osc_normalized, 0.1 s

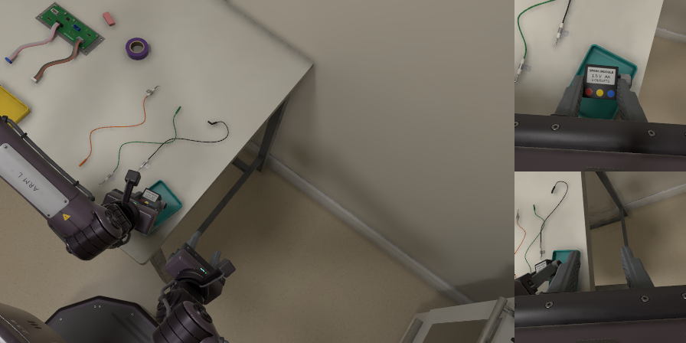R 452 -73 161, 64 31 -70, 3 -92 -38, 50. L 451 109 84, 52 15 -84, 27 -96 0, 39. Camera 307 -197 1123, 34 15 -93, 65 -75 11

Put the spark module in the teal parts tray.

[0.000, 0.000, 0.000, 0.000, 0.000, 0.000, 0.10, 0.001, 0.006, -0.055, 0.000, 0.000, 0.000, 0.46]
